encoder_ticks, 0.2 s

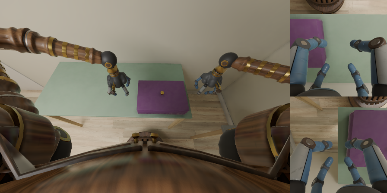R joints 81 92 -109 120 84 -74 -4, 507 -454 1056, -5 0 -100, 72 70 -4, 56, tips 0 -38 179, 38 0 179, 0 38 179, -38 0 179. L joints 49 102 -112 133 84 -65 37, 492 181 1088, 0 -1 -100, -70 72 -1, 93, tips 0 56 179, 56 0 179, 0 -56 179, -56 0 179. Torso joints 490. Base. Head 0 62. Camera 101 -1 1715, 47 0 -89, 0 -100 0
2964,3098,805,3413,3006,1203,1999,56,0,-38,179,38,0,179,0,38,179,-38,0,179,2608,3207,774,3559,2999,1303,2465,93,0,56,179,56,0,179,0,-56,179,-56,0,179,490,0,0,2048,2048,2754

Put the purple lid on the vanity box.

2964,3099,805,3413,3006,1203,1999,56,0,-38,179,38,0,179,0,38,179,-38,0,179,2652,3218,768,3566,3001,1310,2427,96,0,58,179,58,0,179,0,-58,179,-58,0,179,490,0,0,2048,2049,2754
